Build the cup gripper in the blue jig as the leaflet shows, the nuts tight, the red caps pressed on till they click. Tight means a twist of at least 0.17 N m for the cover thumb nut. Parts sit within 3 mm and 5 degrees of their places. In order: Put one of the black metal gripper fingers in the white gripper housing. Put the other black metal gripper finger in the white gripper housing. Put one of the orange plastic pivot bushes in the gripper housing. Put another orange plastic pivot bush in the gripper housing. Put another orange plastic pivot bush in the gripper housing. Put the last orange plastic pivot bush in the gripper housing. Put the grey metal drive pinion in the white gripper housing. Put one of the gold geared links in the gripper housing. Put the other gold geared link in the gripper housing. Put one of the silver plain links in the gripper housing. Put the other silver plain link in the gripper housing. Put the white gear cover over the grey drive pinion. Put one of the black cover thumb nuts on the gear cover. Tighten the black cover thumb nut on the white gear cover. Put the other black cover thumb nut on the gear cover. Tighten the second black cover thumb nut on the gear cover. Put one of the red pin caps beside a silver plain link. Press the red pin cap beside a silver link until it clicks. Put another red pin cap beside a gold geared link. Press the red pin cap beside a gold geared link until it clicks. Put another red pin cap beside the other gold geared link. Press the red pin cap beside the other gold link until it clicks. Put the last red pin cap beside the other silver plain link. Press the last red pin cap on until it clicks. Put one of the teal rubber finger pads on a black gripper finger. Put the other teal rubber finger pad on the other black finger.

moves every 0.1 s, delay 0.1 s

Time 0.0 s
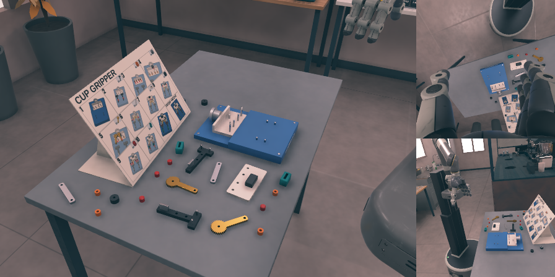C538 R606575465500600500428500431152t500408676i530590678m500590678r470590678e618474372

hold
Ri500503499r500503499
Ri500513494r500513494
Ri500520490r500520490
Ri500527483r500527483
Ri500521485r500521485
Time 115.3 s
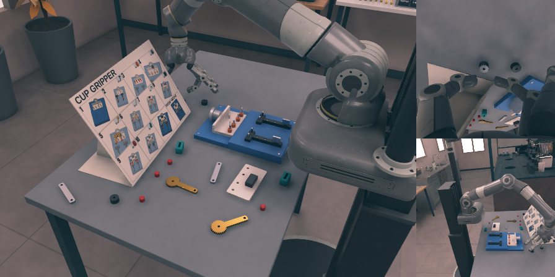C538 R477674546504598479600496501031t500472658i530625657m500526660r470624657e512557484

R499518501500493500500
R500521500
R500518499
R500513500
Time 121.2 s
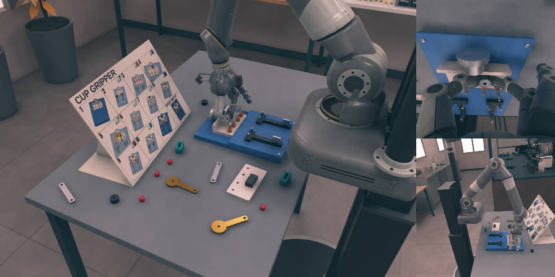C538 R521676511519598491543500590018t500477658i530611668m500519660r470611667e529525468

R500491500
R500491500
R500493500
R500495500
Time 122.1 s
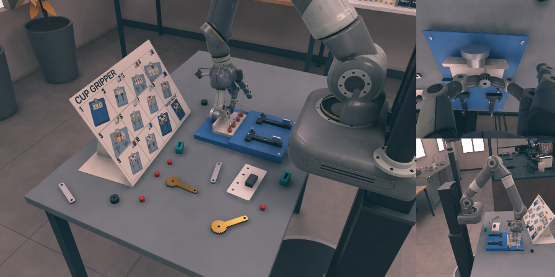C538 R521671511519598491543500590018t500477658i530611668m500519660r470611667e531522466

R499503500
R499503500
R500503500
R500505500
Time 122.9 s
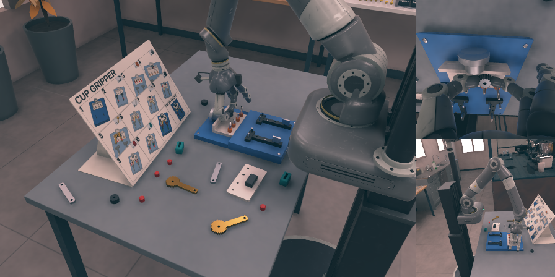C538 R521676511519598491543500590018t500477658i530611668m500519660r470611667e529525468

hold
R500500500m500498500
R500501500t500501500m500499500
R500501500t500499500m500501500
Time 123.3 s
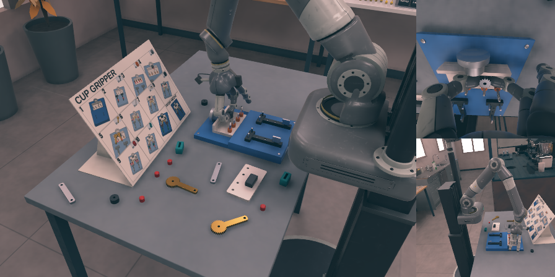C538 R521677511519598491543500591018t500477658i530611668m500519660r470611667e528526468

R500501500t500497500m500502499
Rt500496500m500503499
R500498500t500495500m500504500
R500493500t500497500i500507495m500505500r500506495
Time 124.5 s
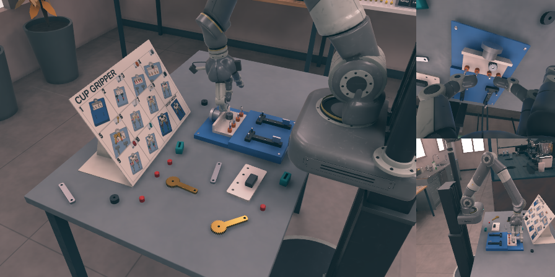C538 R516660502518598498508501600031t500471658i530624657m500526660r470618663e541512454

R482498465500460502500r500508493
R483502466499459502500r500503497
R483503467498459503500
R485504468498459503500
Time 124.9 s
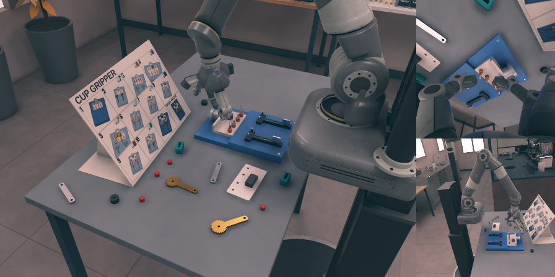C538 R509659489513599507454500589031t500471658i530625657m500526660r470625657e545509449

R485505469498458502500
R485506469497459502500
R484507469497459502500
R484507470497459501500
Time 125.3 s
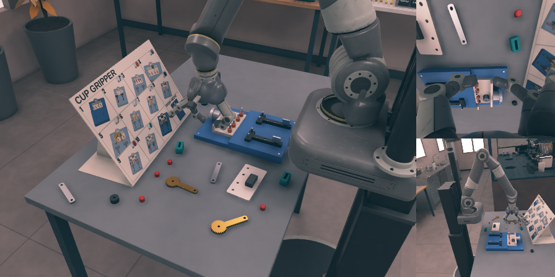C538 R503661474505599510410500543031t500471658i530625657m500526660r470625657e547508447

R485507470496459500500
R484508470496459500500
R483508469496459500500
R482508467497459500500
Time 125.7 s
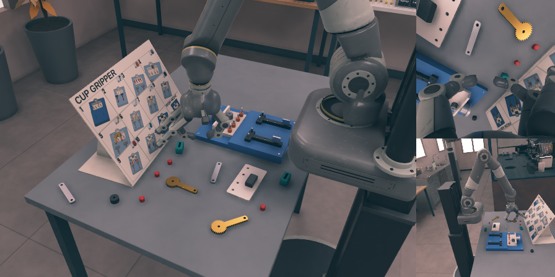C538 R495665459499600505404500472031t500471658i530625657m500526660r470625657e543510449

R482509466497461499500
R483509467497464499500
R483509469498469499500
R485509472499477499500
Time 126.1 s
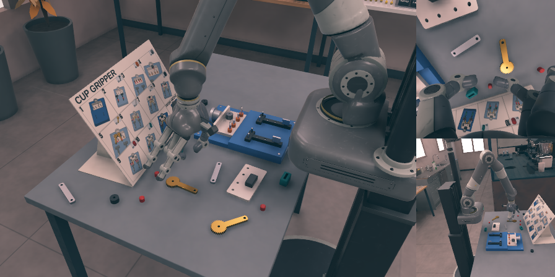C538 R488668446499600501431500427031t500471658i530625657m500526660r470625657e538513450

R487508475499485499500
R491508482499493500500
R495507490
R498504495
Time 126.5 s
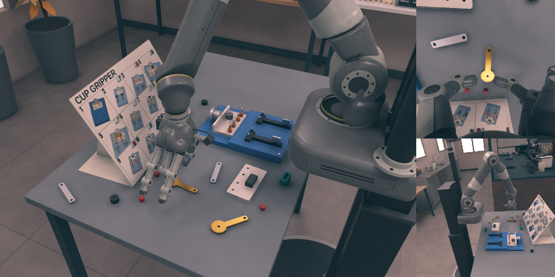C538 R482673434500600500452500412031t500471658i530625657m500526660r470625657e530518448

hold
hold
hold
hold
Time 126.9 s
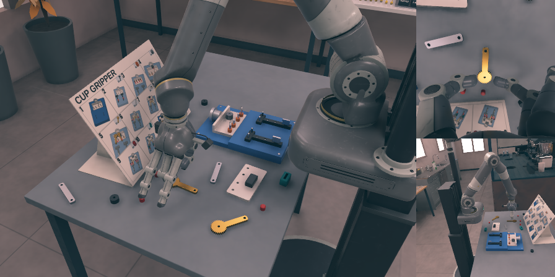C538 R482673433500600500452500413031t500471658i530625657m500526660r470625657e530519448

R500504500500499500500t500505500m500496500
R500510501t500502499i500499501m500498499r500499501
R500517501500499500500t500502499i500494505m500497499r500494505
R500520500t500499500i500500501m500499500r500501500
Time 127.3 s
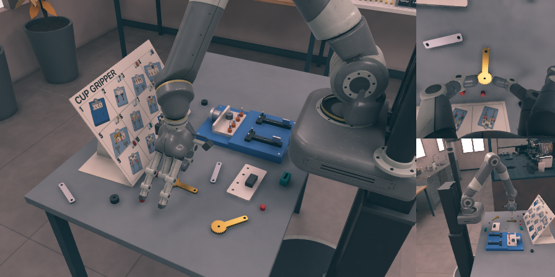C538 R482676434500600500452500412026t500474658i530624657m500523659r470624657e527521448

R500518499t500501500i500498502m500498500r500498502
R500514500t500502500i500503497m500499501r500503497
R500509500t500501500i500501500m500498500r500501500
R500505500t500502500i500502498m500500501r500502498
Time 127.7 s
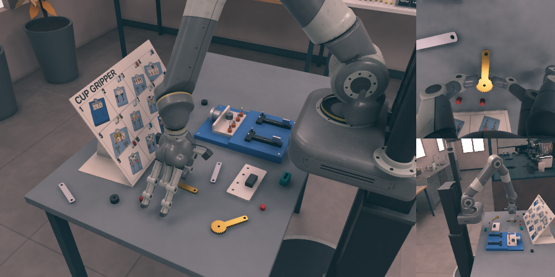C538 R482683434500600500453500412024t500474658i530623659m500522659r470623659e522525447

Ri500499501m500498499r500499501
Ri500501499m500501500r500501499
hold
Rm500501501
Rt500504500m500496501
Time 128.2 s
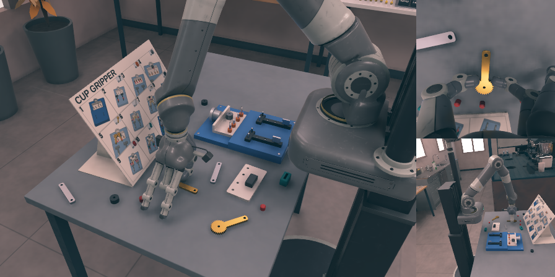C538 R482684433500600500453500412022t500476658i530624657m500522660r470624657e522526447

R500501500t500505500
Rm500495500
R500502500t500504500m500494500
Rt500499500m500495500
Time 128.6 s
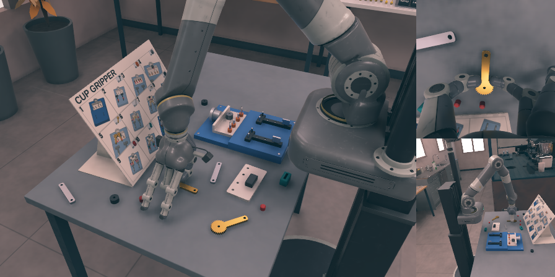C538 R482685434500600500453500412013t500480658i530624657m500517660r470624657e521526447

Rt500498500m500495500
Rt500500499m500498499
Rt500503498i500497503m500496497r500497503
Ri500494505r500494505
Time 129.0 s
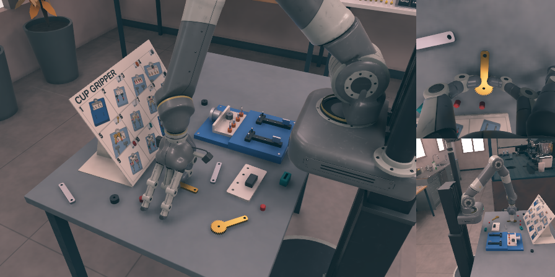C538 R482685433500600500453500412009t500480658i530624657m500513660r470624657e521526447

R500497501t500504499i500493506m500496498r500493506
R500494501i500492506m500495498r500492506
R500491500t500505498i500492506m500494497r500492506
R500490500t500505498i500492506m500493497r500492506
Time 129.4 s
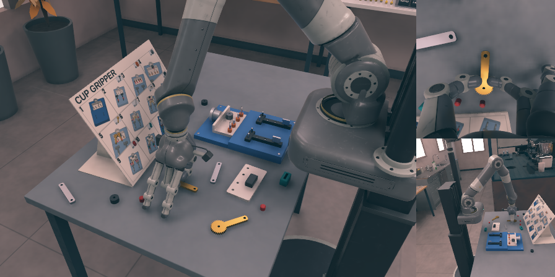C538 R482683434500600500453500412008t500481658i530616664m500513660r470616664e522525447

R500488500i500492505r500492505
R502488501t500506497i500492505m500491496r500492505
R506488506t500507497i500492505m500490495r500492505
R510490513t500507496i500492505m500489494r500492505
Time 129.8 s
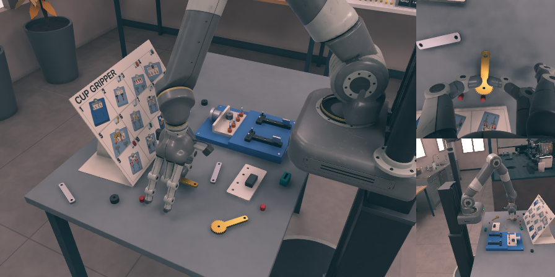C538 R483679434500600500453500412008t500481658i530606670m500513660r470606670e526522448

R516490521500501500500t500509495i500492504m500488493r500492504
R522490528500502500500i500495502m500487493r500495502
R528488535500504500500i500497501r500496501
R533487541500504499500i500497501r500497501
